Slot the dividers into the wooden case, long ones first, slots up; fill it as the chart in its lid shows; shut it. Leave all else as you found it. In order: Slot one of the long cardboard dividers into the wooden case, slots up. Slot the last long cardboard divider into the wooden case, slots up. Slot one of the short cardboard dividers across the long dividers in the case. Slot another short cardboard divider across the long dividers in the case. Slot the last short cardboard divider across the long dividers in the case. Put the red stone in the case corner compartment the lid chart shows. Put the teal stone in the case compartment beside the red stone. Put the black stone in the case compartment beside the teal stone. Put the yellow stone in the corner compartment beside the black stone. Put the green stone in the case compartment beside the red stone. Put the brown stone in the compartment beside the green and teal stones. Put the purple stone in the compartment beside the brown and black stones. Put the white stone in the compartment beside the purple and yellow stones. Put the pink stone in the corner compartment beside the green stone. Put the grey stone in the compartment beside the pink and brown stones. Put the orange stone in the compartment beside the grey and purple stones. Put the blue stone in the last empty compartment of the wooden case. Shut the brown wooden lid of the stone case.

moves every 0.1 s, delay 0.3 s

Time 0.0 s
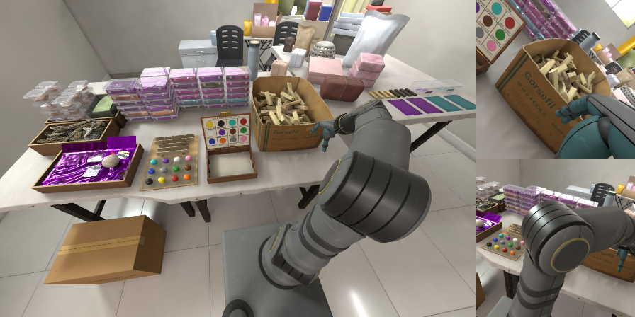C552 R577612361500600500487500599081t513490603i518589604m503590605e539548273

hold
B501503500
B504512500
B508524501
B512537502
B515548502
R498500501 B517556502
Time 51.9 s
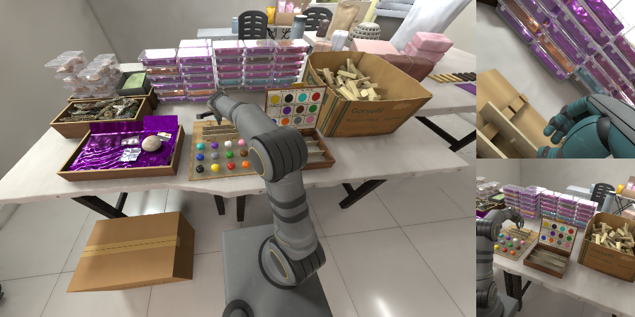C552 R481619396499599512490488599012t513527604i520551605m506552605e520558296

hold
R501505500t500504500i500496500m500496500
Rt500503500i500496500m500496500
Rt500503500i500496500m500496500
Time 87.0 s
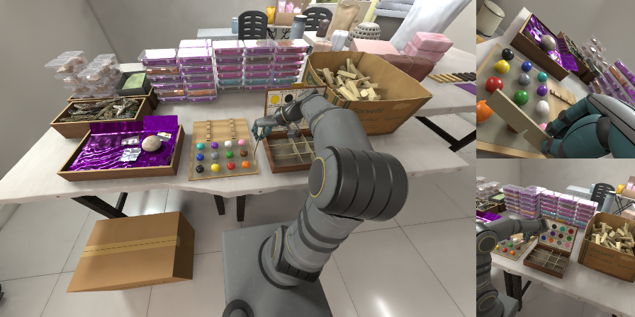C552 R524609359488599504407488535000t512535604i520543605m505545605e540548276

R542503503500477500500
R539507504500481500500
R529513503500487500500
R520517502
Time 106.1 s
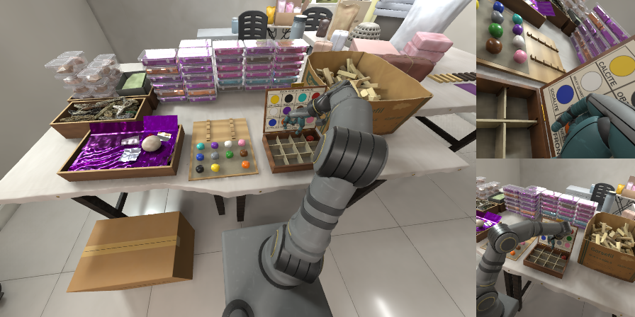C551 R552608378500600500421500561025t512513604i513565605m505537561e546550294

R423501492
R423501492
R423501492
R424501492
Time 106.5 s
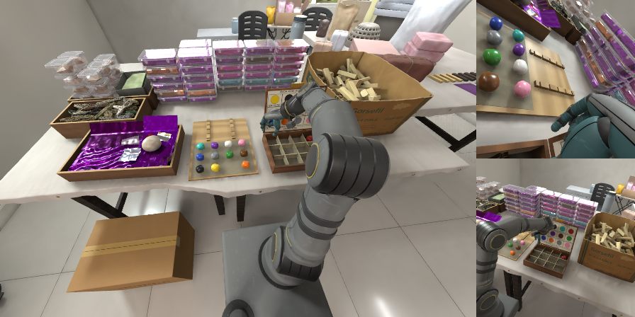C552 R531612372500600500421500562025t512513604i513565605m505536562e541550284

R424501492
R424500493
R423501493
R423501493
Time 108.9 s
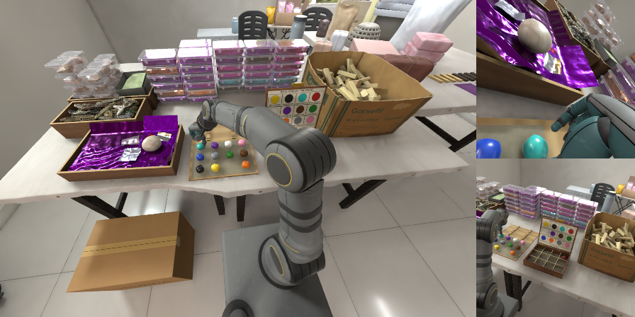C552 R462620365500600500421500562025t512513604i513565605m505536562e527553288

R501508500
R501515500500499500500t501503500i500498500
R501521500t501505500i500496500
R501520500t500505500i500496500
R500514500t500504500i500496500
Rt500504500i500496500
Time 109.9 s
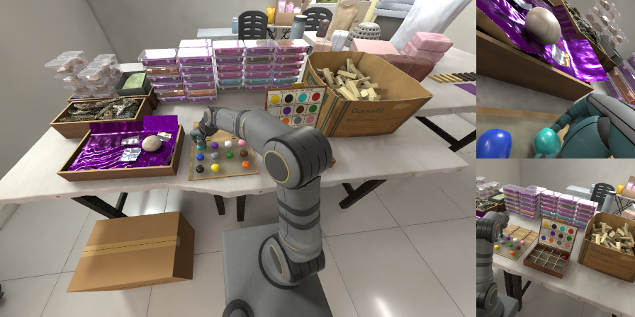C552 R462626365500600500421500561017t513519604i513560605m505536562e526554290

hold
Ri501492499m500500497
R501496500m500500497
R500488500
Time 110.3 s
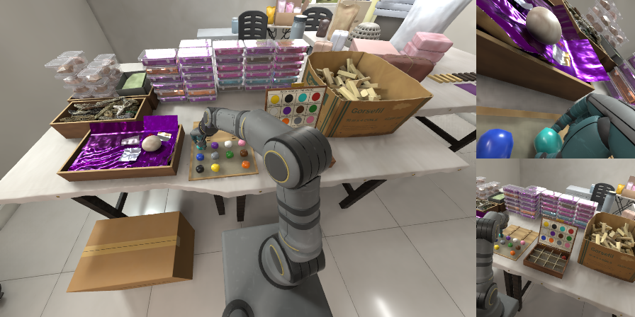C552 R462627365500600500421500561015t513520604i513559605m505537560e526554291

R503474500m500500497
R507458501
R521454502
R541463504m500500498
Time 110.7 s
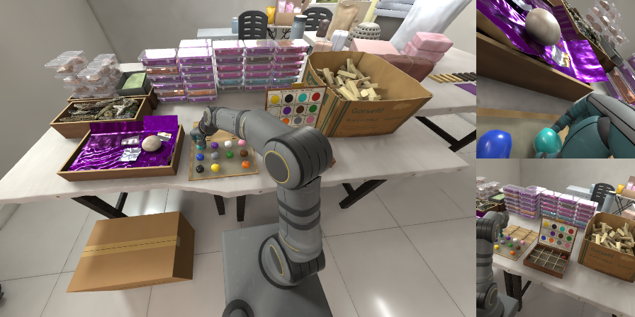C552 R462625365500600500421500561015t513520604i513558605m505537557e526554290

R558476506
R569489507
R573495508m500501499
R575499508
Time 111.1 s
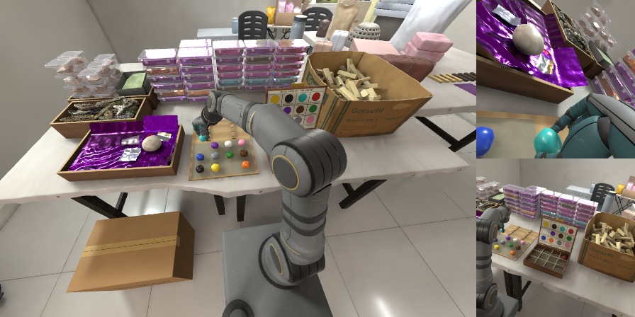C552 R469613366500600500421500561015t513520604i513558605m505537555e529551286

R575500507499500500500
R576500507
R575500507
R575500507
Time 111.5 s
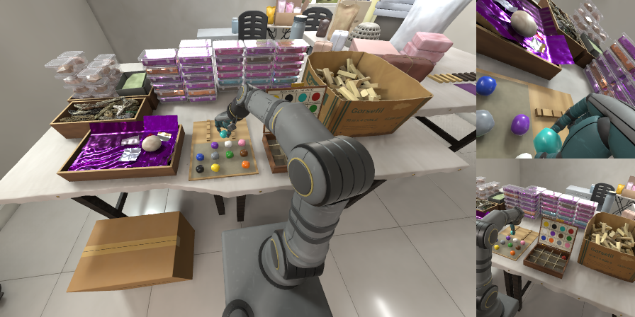C552 R491611368500600500421500561015t513520604i513558605m505537553e534549281

R575500507
R575500507
R575500508
R575500508
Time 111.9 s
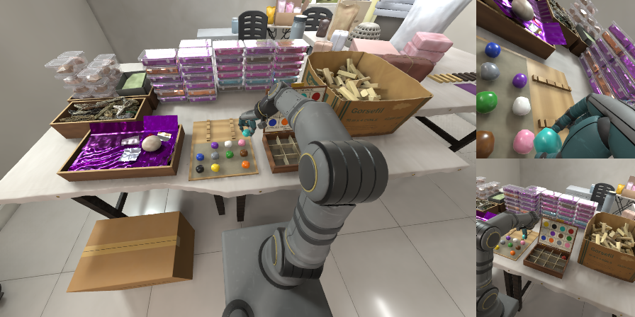C552 R514611370500600500421500561015t513520604i513558605m505538553e537549280

R575500508
R576500507
R575501507
R573503506
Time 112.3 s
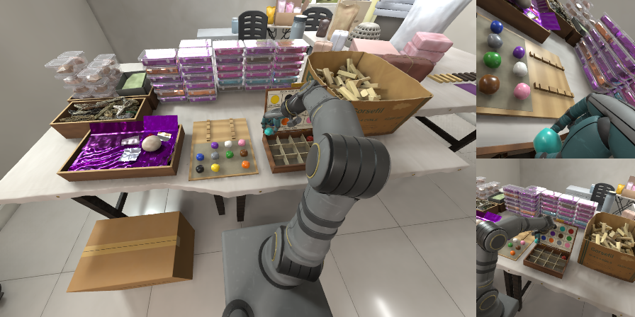C552 R534611372500600500421500561015t513520604i513558605m505538553e541550284

R562507506
R545512504
R527513503
R513510501
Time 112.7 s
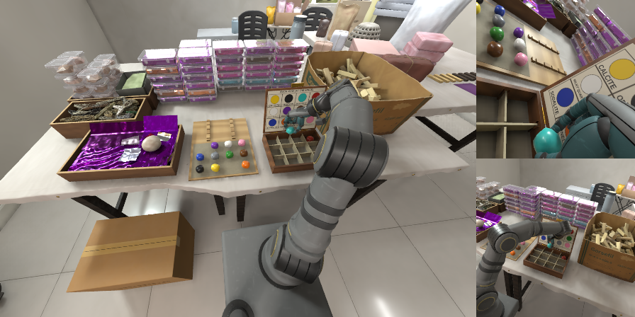C551 R557607378500600500420500560015t513520604i513558605m505538553e546550294

hold
R501502500
hold
hold
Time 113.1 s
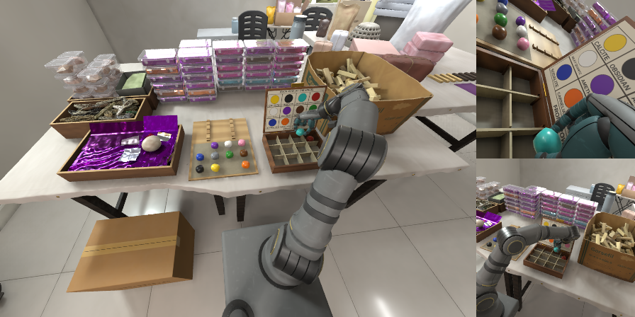C551 R566611378500600500420500560015t513520604i513558605m505538553e551553298

hold
hold
hold
R499500500
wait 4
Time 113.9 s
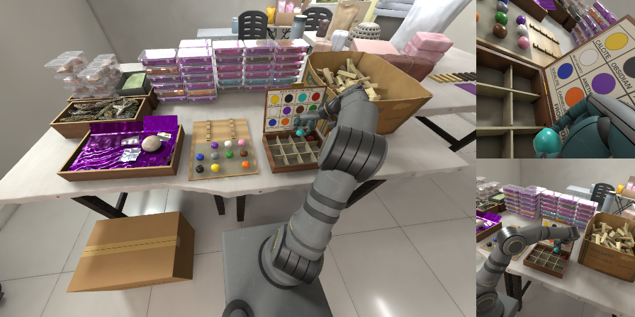C551 R567611378500600500420500560015t513520604i513558605m505538553e551553298

R500506501
R500514501
R500522501
R500526500
R500524500
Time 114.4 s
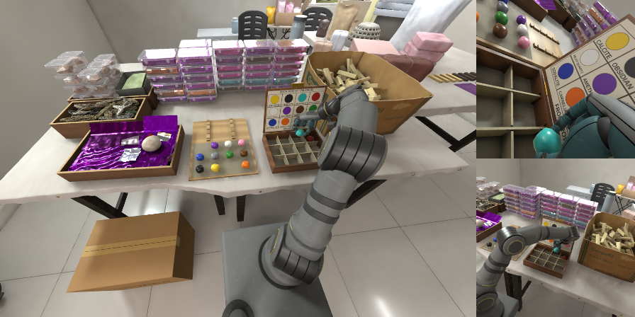C551 R566612378500600500420500560015t513520604i513558605m505538553e551553298

R500520500t500505499i501494498
R500513500t500502500i500498500
R500508500t500499500i500501500
Rt500499500i500502500
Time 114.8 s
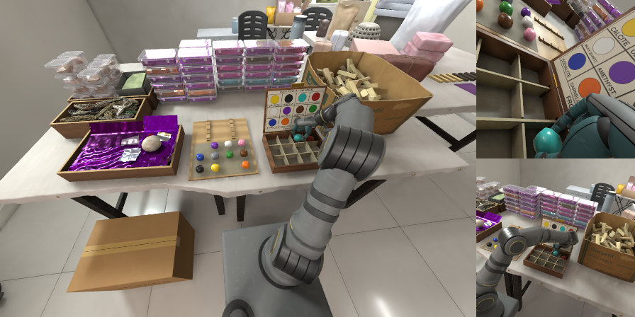C551 R566619378500600499420500560015t513520604i513558605m505538553e552554299

Rt500499500
hold
hold
R500492500
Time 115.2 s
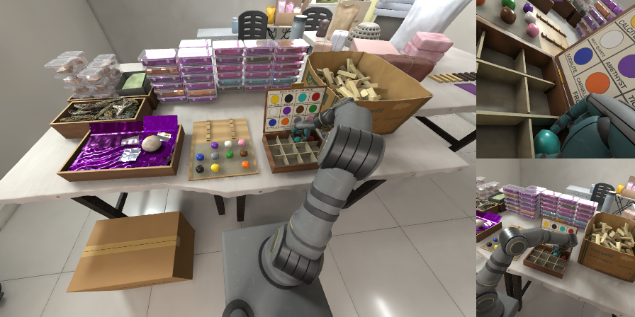C551 R566622378500600500420500560017t513519604i513559605m505538553e552554300

R499482500t500498500i500504500
R494465498t500496500i500507500m500499503
R485455494t500496500i500505500m500499506
R467460487i500502500m500499506
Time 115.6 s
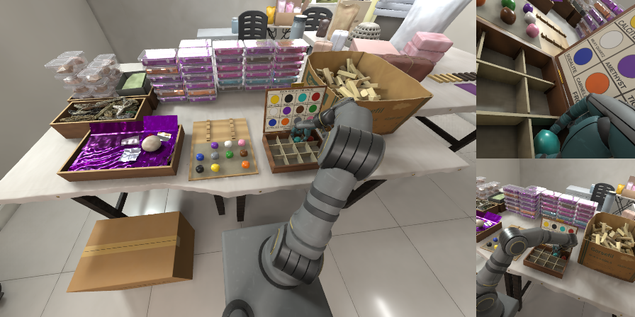C551 R566622378500600500420500560018t513518604i513560605m505538553e552554300

R449474480m500500505
R436488475m500500503
R430496473m500500502
R428500472
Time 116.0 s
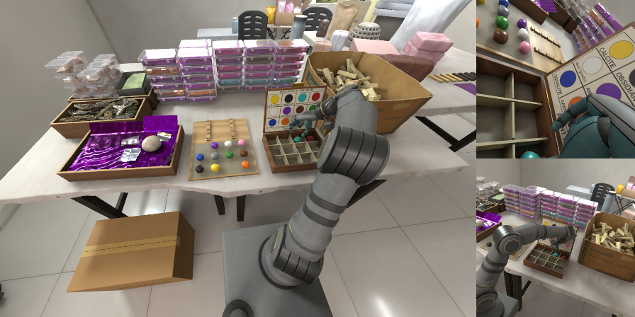C551 R561610376500600500420500560024t512514604i513565605m505536559e549551296

R428501472m500500501
R428502472
R428501471
R428502471
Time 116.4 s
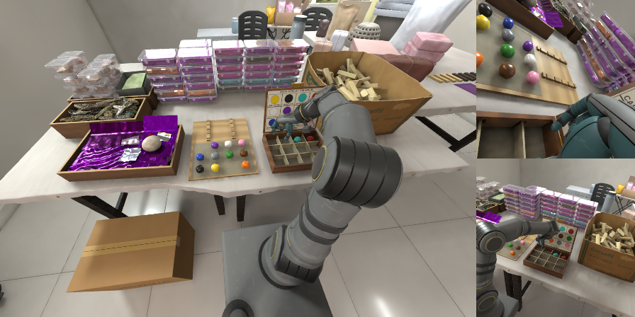C551 R543608369500600500420500561024t512514604i513565605m505536562e541545283

R428501472
R428501472
R428501472
R428501472
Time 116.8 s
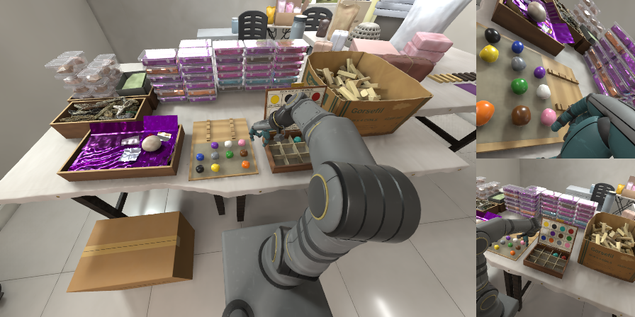C552 R519613356500600500421500561024t512514604i513565605m505536562e537547269

R428501472
R428501472
R429502472
R432505473
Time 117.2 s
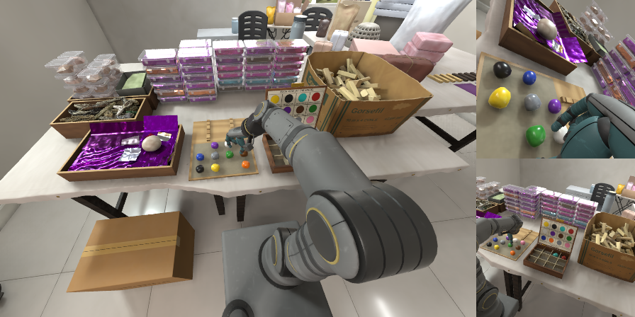C552 R500613349501600500421501561024t512514604i513565605m505536562e535547261

R438510476
R453515482
R470519488
R486515494
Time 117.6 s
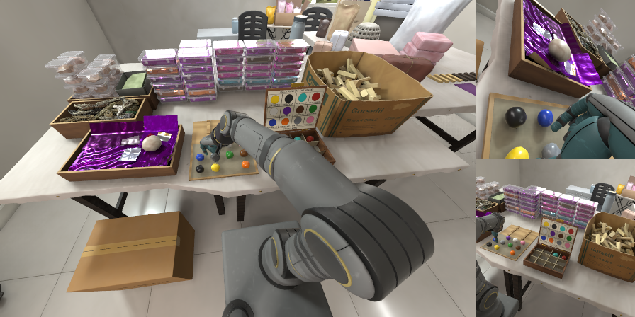C552 R478614340501600500421501561024t512514604i513565605m505536562e534547259

R495509498
R499504500
hold
hold
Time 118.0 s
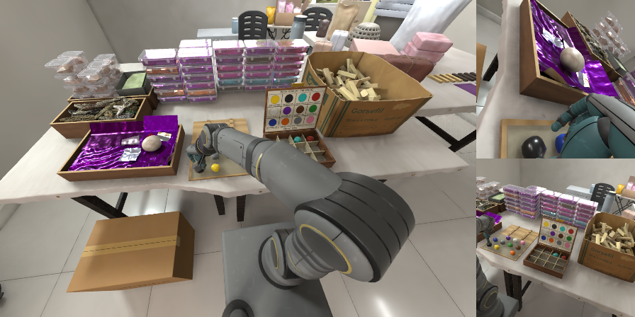C552 R466619336500600500421501561024t512514604i513565605m505536562e533547262

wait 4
R501499501
hold
hold
R502508502
R502515502t500503500i500497500
R502521502t500505500i500495500
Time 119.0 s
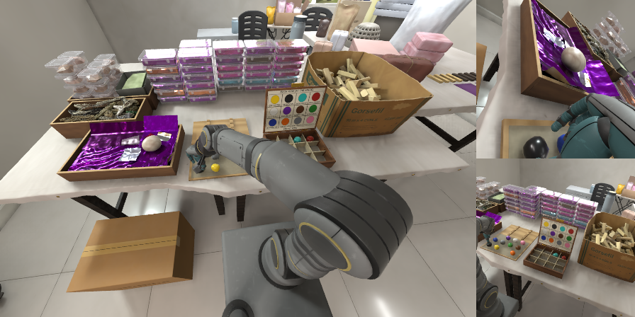C552 R465620335500600500421500561024t512514604i513565605m505536562e532547263

R501519501
R500514500t500504500i500496500
R500507500t500504500i500496500
Rt501500500i500499500
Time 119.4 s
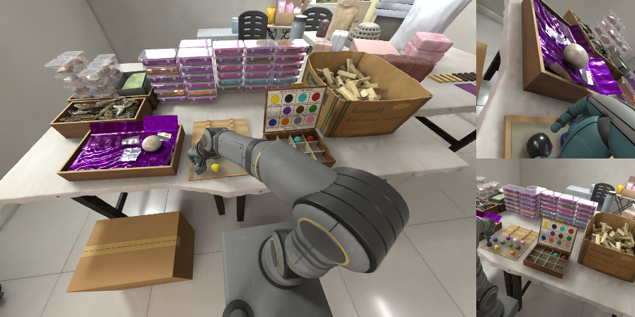C552 R466622336500600500421500561022t512515604i513564605m505536562e532547264

Rt500504499i500496499m500500499
Rt501507498i501493498m500500497
hold
R501499501t500508499i501493499m500500497
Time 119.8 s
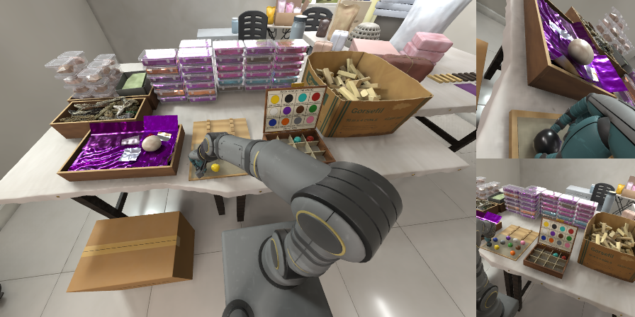C552 R466626336500600500421500561017t513519605i513560605m505536562e532547266

R501492500m500500497
R501482501
R505466502m500500497
R512454505
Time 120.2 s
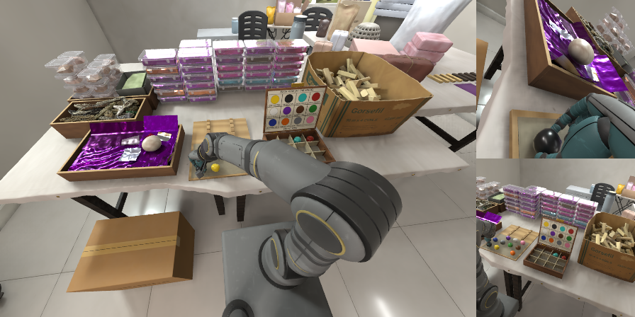C552 R466626336500600500421500561015t513520604i513559605m505536559e532547266

R529457512
R546469520m500500498
R560484526
R567493529
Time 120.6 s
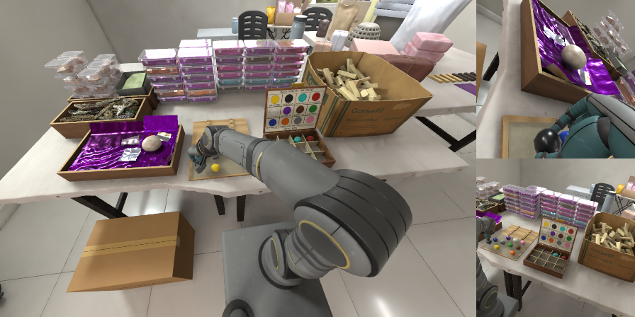C552 R467619336500600500421500561015t512520604i513559605m505536556e533547262

R569498530m500501499
R570500530
R570501530
R570500530
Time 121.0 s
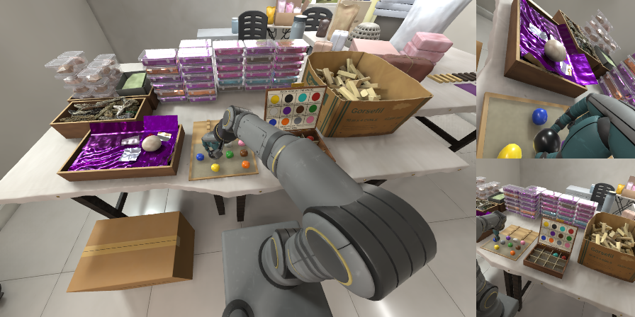C552 R482611343500600500421500561015t512520604i513559605m506536554e534547259

R570500530
R571500530501501500500
R571500530
R570500530
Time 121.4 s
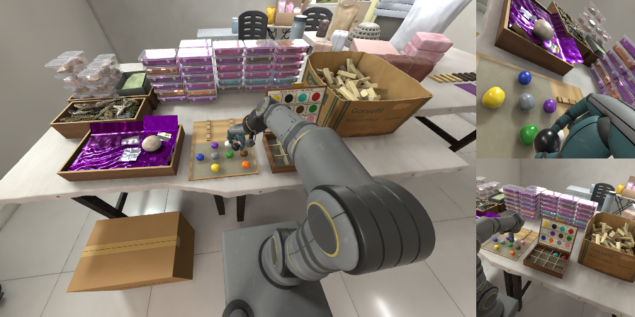C552 R503611352500600500421500561015t512520604i513559605m505537553e536547263

R570501530
R570501530
R569503529
R565504527
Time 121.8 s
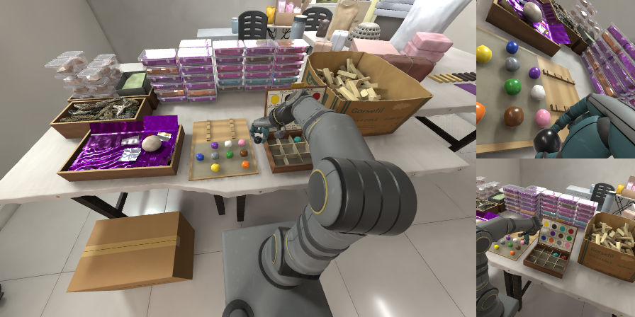C552 R525611361499600500421499561015t512520604i513559605m505537553e538548272

R550510521
R534513514e516510521
R517512508
hold
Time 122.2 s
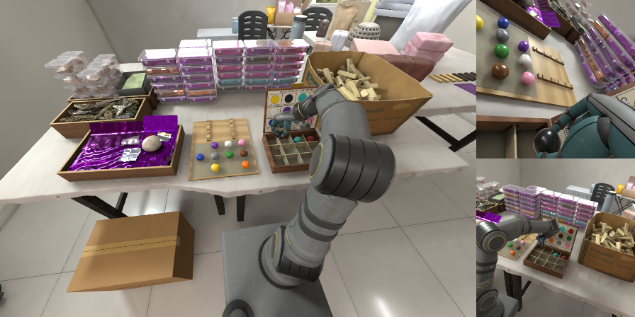C551 R544608373499600500421499561015t512520604i513559605m505537553e541546287

hold
hold
R501500500
Rt502507498
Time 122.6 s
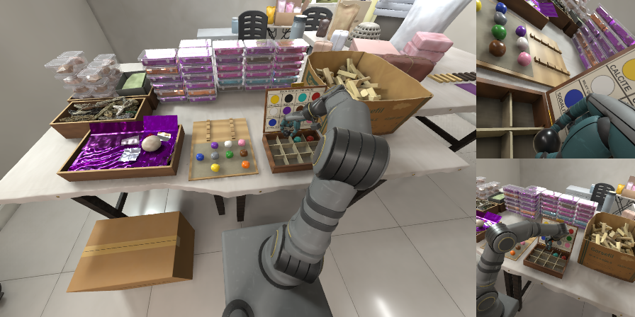C552 R554615373499600500421499561015t512520604i513559605m505537553e547553289

R500501500
R500507501
R500514501
R500522501
R500526500
